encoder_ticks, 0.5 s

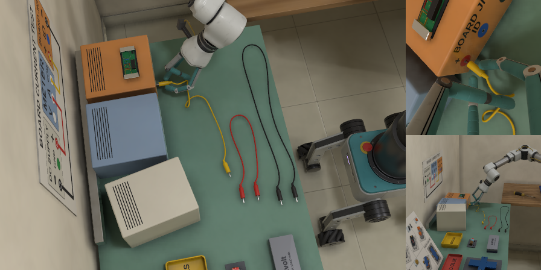R joints 116 41 -121 91 -108 48 59, 750 -189 45, 59 1 -81, -81 -2 -59, 44, tips 0 53 155, 14 8 199, -14 8 199. Torso joints 253. Camera 719 504 1351, -4 -37 -93, -99 15 -2
3366,2516,667,3083,817,2594,2722,44,0,53,155,14,8,199,-14,8,199,253

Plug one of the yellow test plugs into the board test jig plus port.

3367,2529,664,3112,795,2598,2745,44,0,53,155,14,8,200,-14,8,199,253
